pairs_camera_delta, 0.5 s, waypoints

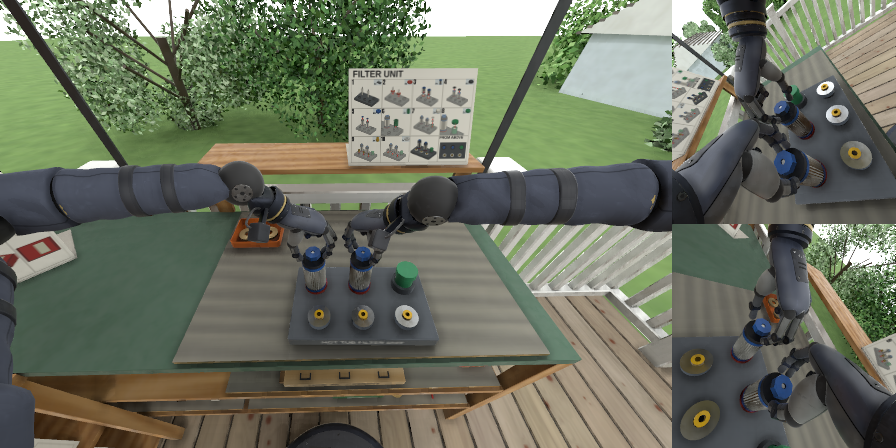R 61 67 512, 0 74 67, -70 -48 53, 43, tips 15 18 124, 24 75 125, 6 76 125, -10 40 64, -22 39 58. L -54 69 513, 0 75 66, -96 19 -22, 43, tips 15 -18 125, 24 -75 125, 6 -75 125, -10 -40 63, -21 -39 59. Base. Head 3 42. Camera 1410, 0 -74 -67

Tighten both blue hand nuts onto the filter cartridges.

R: position x=+0 y=-1 z=+0 rotation rx=+0.0 ry=-31.8 rz=-28.4 grip=-1 thumb thumb_x=+0 thumb_y=-1 thumb_z=+0 index index_x=+0 index_y=+0 index_z=+0 middle middle_x=+0 middle_y=+0 middle_z=+0 ring ring_x=+0 ring_y=+0 ring_z=+3 little little_x=+1 little_y=+1 little_z=+2 | L: position x=+0 y=+0 z=+0 rotation rx=+0.0 ry=-31.6 rz=-28.5 grip=+1 thumb thumb_x=+0 thumb_y=+0 thumb_z=+0 index index_x=+0 index_y=+1 index_z=+0 middle middle_x=+0 middle_y=-1 middle_z=+0 ring ring_x=+0 ring_y=+0 ring_z=+3 little little_x=+0 little_y=+0 little_z=+1 | base forward=+0 left=+0 turn_left=-0.1
